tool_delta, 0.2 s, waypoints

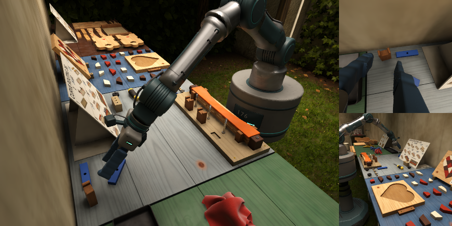R -167 480 432, -59 80 -15, -6 14 99, 54. Base. Camera 597, 2 58 82, 100 -3 0

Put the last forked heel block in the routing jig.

R533480530501511461500 B500500500
